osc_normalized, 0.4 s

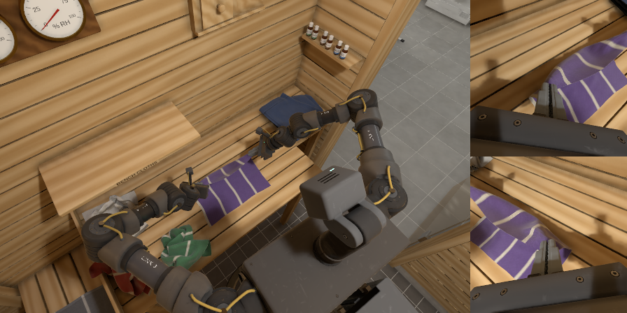R 571 -189 140, 42 47 -77, 75 -67 0, 2. L 556 96 139, 47 -42 -78, -67 -75 0, 3. Base. Camera 51 262 1189, 44 -30 -85, -54 -84 2

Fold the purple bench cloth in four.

[-0.184, 0.033, -0.124, -0.015, 0.012, -0.024, 1.00, -0.160, 0.032, -0.115, 0.016, 0.018, -0.029, 0.98, 0.000, 0.000, 0.000]
